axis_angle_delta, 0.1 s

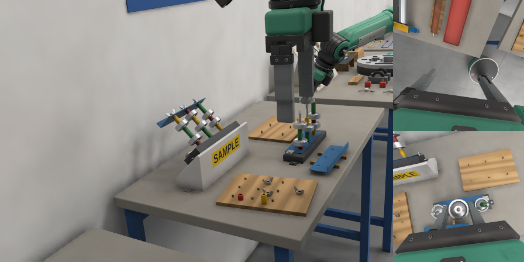R 575 -348 194, 46 -5 -88, -12 -99 0, 48. L 393 579 453, 0 0 -100, 0 -100 0, 110. Base. Camera 263 1134 611, 43 -84 -32, -90 -43 -10

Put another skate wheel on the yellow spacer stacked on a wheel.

right position: 0.0 0.0 -1.1; rotation: -0.06 -0.99 0.11 0.1; gripper: 3.8
left position: -0.1 0.0 0.0; rotation: 0.35 -0.94 -0.05 0.1
base: 0.0 0.0 0.0
